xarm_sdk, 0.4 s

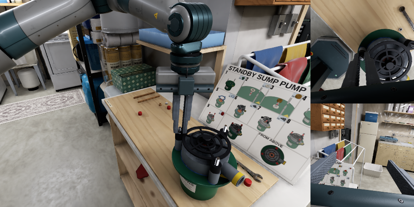R 520 -382 536, 98 19 -7, 18 -98 -3, 128. L 538 -20 207, 0 0 -100, 84 -55 0, 12. Base. Camera 298 -293 491, 44 74 -50, 86 -52 -1
right.set_servo_cartesian([519.7, -382.1, 536.4, -155.3, -85.5, -14.1])
right.set_gripper_position(850)
left.set_servo_cartesian([538.0, -20.2, 206.9, -179.9, -0.1, 56.9])
left.set_gripper_position(82)
base.move(0.0, 0.0, 0.0)

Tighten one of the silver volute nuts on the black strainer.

right.set_servo_cartesian([519.8, -382.1, 536.5, -155.8, -85.5, -13.6])
left.set_servo_cartesian([538.2, -20.8, 207.0, -179.9, -0.1, 43.0])
left.set_gripper_position(0)
base.move(0.0, -0.1, 0.0)
